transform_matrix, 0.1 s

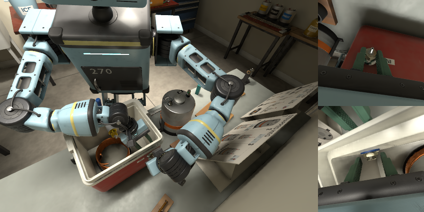R 389 147 902, 16 47 -87, 44 -82 -36, 45. L 450 182 904, -45 -23 -86, 49 -87 -2, 25. Base. Camera 703 146 1542, -64 9 -76, 7 100 6
right matrix: 0.884 0.440 0.160 0.389 0.324 -0.821 0.470 0.147 0.338 -0.364 -0.868 0.902; gripper: 0.045
left matrix: 0.747 0.487 -0.452 0.450 0.429 -0.873 -0.232 0.182 -0.508 -0.021 -0.861 0.904; gripper: 0.025
base: 0.000 0.000 0.000

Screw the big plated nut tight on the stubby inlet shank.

right matrix: 0.858 0.462 0.225 0.389 0.369 -0.859 0.355 0.147 0.357 -0.222 -0.907 0.903
left matrix: 0.673 0.440 -0.595 0.450 0.569 -0.822 0.036 0.181 -0.473 -0.363 -0.803 0.905; gripper: 0.012
